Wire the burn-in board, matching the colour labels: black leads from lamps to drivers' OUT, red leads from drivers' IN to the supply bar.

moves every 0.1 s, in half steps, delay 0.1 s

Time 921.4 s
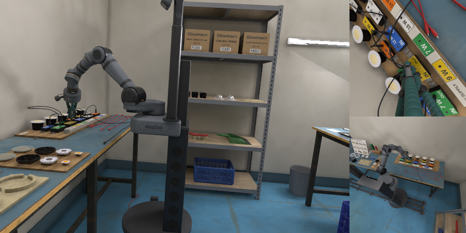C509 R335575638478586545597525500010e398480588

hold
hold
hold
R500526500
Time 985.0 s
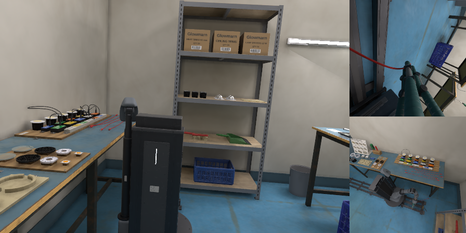C509 R514731691573568489547463580010e461625680

R533398491499496494500
R521394491499494494500
R511392492499494492500
R503392493498494490500
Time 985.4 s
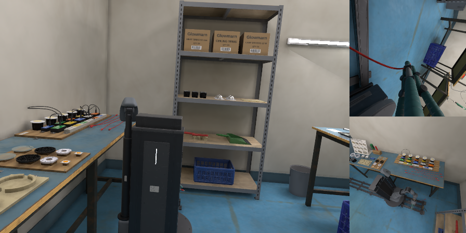C509 R521705689575566493541462583010e465609656

R497390494498492488500
R495392495498492488500
R493390495498492488500e484492428
R491392495498492488500e483496436
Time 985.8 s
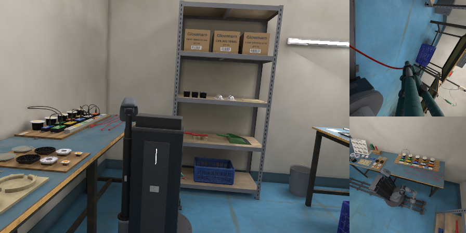C509 R521681687580560497533460585010e463604637

R493390493500492488500
R495390495500492488500
R493390495500492490500
R495390497498492490500
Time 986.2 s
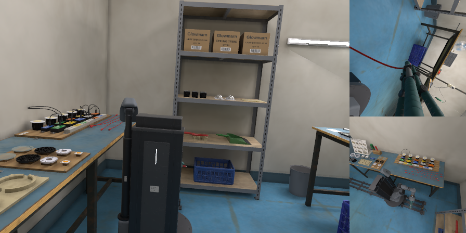C509 R520657685584554503524458587010e461604625

R497390496498492490500
R495390497501492492500
R497390496501492492500
R497390496501492492500
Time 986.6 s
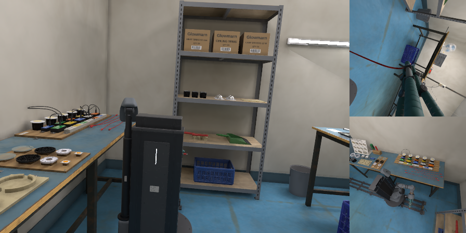C509 R520633684586550508517457589010e460604619

R497390496501492492500
R497390496501492492500
R497392496501492492500
R498408498501492494500
